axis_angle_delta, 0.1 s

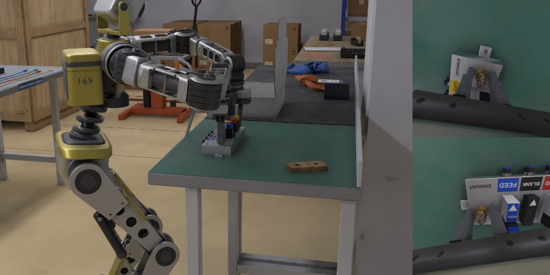R 328 -227 848, 0 -1 -100, 37 93 0, 29. L 439 -50 848, -1 0 -100, 85 -53 0, 29. Base. Camera -251 -1860 1340, 30 92 -27, 95 -31 -1

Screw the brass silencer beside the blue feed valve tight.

right position: 0.0 0.0 0.0; gripper: 0.0
left position: 0.0 0.0 0.0; gripper: 0.0
base: 0.0 0.0 0.0
